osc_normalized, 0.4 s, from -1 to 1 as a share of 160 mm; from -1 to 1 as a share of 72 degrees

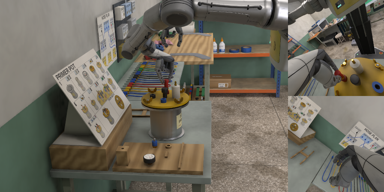R 562 -372 302, 0 0 -100, 100 1 0, 44, tips 14 20 134, 26 81 135, 7 81 136, -11 44 71. L 557 -13 225, -2 -1 -100, 76 65 -3, 6, tips 16 -34 133, 17 -65 135, 7 -48 68, -11 -47 60. Base. Camera 365 1463 687, 18 -92 -34, -98 -17 -6

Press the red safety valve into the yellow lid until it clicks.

[0.000, 0.000, 0.000, 0.000, 0.000, 0.000, 0.14, 0.000, 0.000, 0.000, 0.000, 0.000, 0.000, 0.000, 0.000, 0.000, 0.000, 0.000, 0.000, 0.003, -0.001, -0.050, 0.000, 0.000, 0.000, 1.00, 0.000, 0.000, 0.000, 0.000, 0.000, 0.000, 0.000, 0.000, 0.000, 0.000, 0.000, 0.000, 0.000, 0.000, 0.000]
